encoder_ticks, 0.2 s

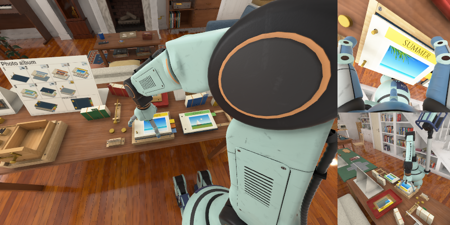R joints -34 15 108 -7 48 129, 360 250 902, 0 2 -100, -2 -100 -2, 142, tips 0 -90 142, 78 45 142, -78 45 142. Torso joints 183. Base. Head -10 55. Camera 50 198 1421, 57 -10 -82, -17 -98 0
1664,2215,3278,1970,2595,3517,142,0,-90,142,78,45,142,-78,45,142,183,0,0,2048,1934,2673

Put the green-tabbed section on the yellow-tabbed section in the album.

1666,2183,3264,1975,2641,3508,142,0,-90,142,78,44,142,-78,44,142,183,0,0,2048,1935,2673
